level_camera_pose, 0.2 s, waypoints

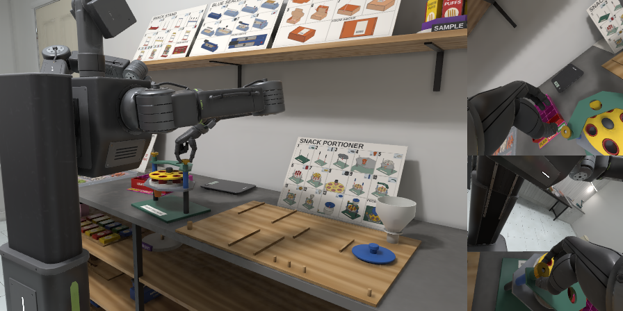R -168 214 1180, -1 100 0, -99 -1 -12, 12, tips 8 21 104, 14 55 105, 6 37 54, -8 33 49, -18 33 44. L -286 88 1317, 0 100 0, -52 0 -86, 32, tips 12 -17 105, 20 -62 106, 5 -61 105, -8 -34 55, -18 -33 50. Base. Camera 420, 0 16 99, 100 -1 0
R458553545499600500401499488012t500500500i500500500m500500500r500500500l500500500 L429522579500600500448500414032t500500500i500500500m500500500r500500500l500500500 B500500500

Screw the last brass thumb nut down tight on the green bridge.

R458553545500600500400500496000t512539480i507462477m500501498r500501499l500501499
